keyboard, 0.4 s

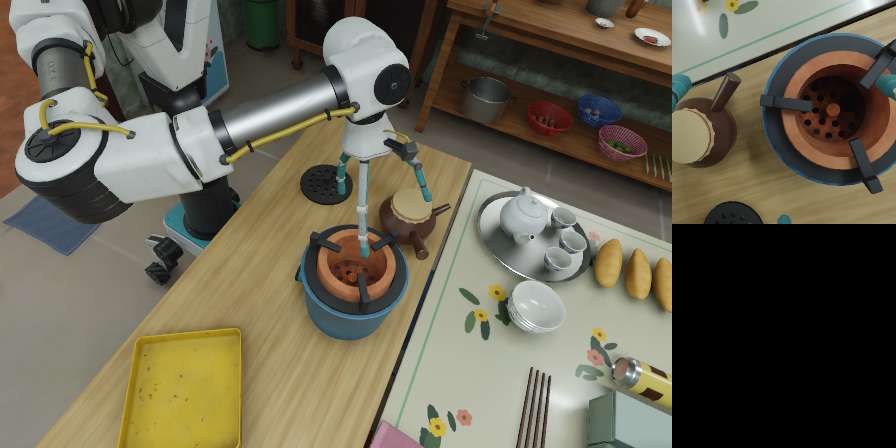R 126 545 445, 25 96 -11, -95 22 -24, 175, tips 0 -97 200, 84 48 200, -83 49 200. Camera 1539, 7 80 60, 100 -9 0

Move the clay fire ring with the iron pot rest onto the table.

> a27 r9 s35 i3 e13 l1
